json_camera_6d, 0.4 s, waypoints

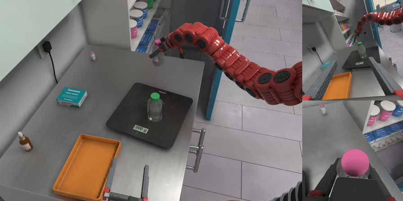R 25 -238 1287, -48 20 86, 69 -52 50, 57. L -58 184 716, 7 -63 77, 96 26 12, 80. Camera 863, 0 -70 -72
{"right": {"position": [0.025, -0.238, 1.287], "rotation": [-0.545, -0.831, -0.112, 0.690, -0.521, 0.502], "gripper": 0.057}, "left": {"position": [-0.058, 0.184, 0.716], "rotation": [0.273, -0.731, -0.625, 0.959, 0.257, 0.117], "gripper": 0.080}}

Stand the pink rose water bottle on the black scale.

{"right": {"position": [-0.001, -0.132, 1.155], "rotation": [-0.663, -0.715, -0.220, 0.477, -0.630, 0.612], "gripper": 0.044}, "left": {"position": [-0.058, 0.184, 0.716], "rotation": [0.273, -0.732, -0.624, 0.959, 0.257, 0.118], "gripper": 0.080}}
